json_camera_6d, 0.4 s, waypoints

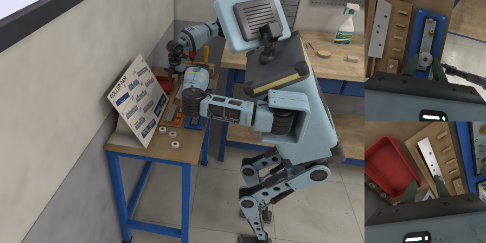R -42 -215 1721, -2 80 61, 89 29 -35, 44. L 107 -150 1667, 8 46 88, 98 13 -16, 36. Base. Camera 951, 1 -79 -61
{"right": {"position": [-0.042, -0.215, 1.721], "rotation": [0.453, -0.534, 0.714, 0.891, 0.287, -0.351], "gripper": 0.044}, "left": {"position": [0.107, -0.150, 1.667], "rotation": [0.192, -0.876, 0.441, 0.978, 0.134, -0.161], "gripper": 0.036}, "base": [0.000, 0.000, 0.000]}

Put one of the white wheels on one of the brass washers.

{"right": {"position": [-0.042, -0.215, 1.721], "rotation": [0.453, -0.534, 0.714, 0.891, 0.286, -0.351], "gripper": 0.044}, "left": {"position": [0.108, -0.147, 1.669], "rotation": [0.191, -0.880, 0.436, 0.978, 0.134, -0.158], "gripper": 0.032}, "base": [0.000, 0.000, 0.000]}
